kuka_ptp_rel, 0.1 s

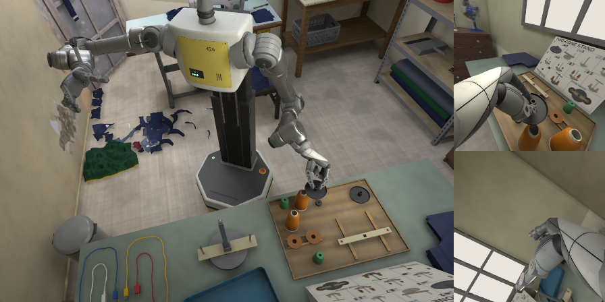R joints 26 79 -3 126 -104 22 -66, 533 -183 606, 23 97 8, 97 -22 -5, 104, tips 9 -10 133, 25 112 135, 7 113 135, -11 113 131. L joints -23 16 8 134 -24 -80 111, 371 541 169, 67 14 -73, 19 -98 -1, 2, tips 16 -37 134, 17 -63 135, 7 -48 68, -11 -46 60. Torso joints 824. Base. Camera 965 495 1104, -54 -29 -79, -37 92 -9

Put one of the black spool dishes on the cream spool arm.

L: PTP_REL {A1 1.83, A2 -1.14, A3 -2.82, A4 -0.31, A5 -2.81, A6 -1.60, A7 0.02}
L: GRIP(0.0)
